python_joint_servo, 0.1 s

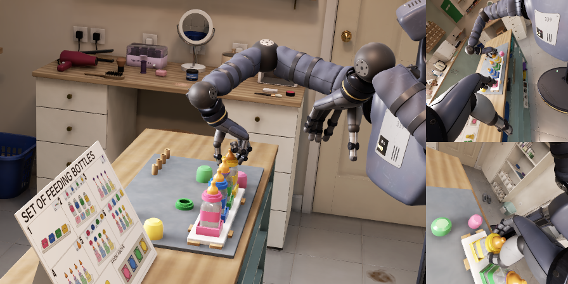R joints 105 51 -113 97 118 -109 -146, 422 -313 123, 0 -1 -100, -98 -18 0, 43, tips 15 17 124, 24 75 125, 7 75 125, -10 40 64, -21 40 58. L joints 95 64 -55 115 127 -90 -21, 371 200 342, 0 0 -100, -9 100 0, 96, tips 15 12 123, 21 -106 124, 4 -106 125, -13 -107 122, -28 -104 102. Torso joints 661. Camera 1022 1429 784, -29 -91 -32, -96 28 7
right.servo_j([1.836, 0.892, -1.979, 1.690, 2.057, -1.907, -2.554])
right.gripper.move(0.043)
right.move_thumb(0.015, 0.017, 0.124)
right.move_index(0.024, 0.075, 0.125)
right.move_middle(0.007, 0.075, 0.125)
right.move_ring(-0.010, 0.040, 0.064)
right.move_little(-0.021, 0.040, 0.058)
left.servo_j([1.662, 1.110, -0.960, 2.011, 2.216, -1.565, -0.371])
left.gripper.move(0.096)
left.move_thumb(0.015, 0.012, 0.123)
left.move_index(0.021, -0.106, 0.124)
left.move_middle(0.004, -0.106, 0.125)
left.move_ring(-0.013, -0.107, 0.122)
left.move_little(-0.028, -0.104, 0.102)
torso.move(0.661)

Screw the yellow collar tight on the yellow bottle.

right.servo_j([1.832, 0.960, -1.980, 1.636, 2.191, -1.799, -2.271])
right.gripper.move(0.028)
right.move_thumb(0.017, 0.037, 0.120)
right.move_index(0.023, 0.066, 0.123)
right.move_middle(0.006, 0.064, 0.122)
right.move_ring(-0.010, 0.040, 0.061)
right.move_little(-0.021, 0.040, 0.056)
left.servo_j([1.660, 1.110, -0.960, 2.011, 2.215, -1.564, -0.372])
